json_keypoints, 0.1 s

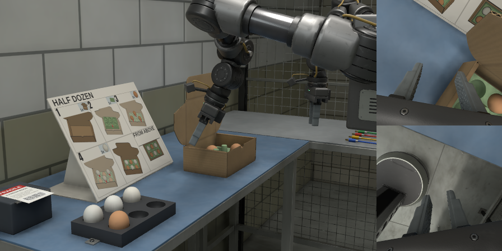R 375 -254 980, 3 2 -100, 63 -78 0, 25. L 576 169 975, 40 21 -89, 48 -88 1, 53. Base. Camera -229 1340 1308, 57 -80 -20, -82 -58 0
{"right": {"points": [371.4, -256.0, 1100.2, 360.8, -236.2, 980.2, 389.1, -271.0, 980.4]}, "left": {"points": [528.3, 143.3, 1081.7, 593.8, 136.8, 975.0, 559.0, 200.5, 974.4]}, "base": [0.0, 0.0, 0.000]}

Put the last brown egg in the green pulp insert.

{"right": {"points": [371.5, -255.4, 1100.3, 360.9, -235.8, 980.3, 389.2, -270.6, 980.5]}, "left": {"points": [521.0, 194.5, 1079.3, 585.8, 198.5, 972.1, 541.3, 256.0, 972.0]}}
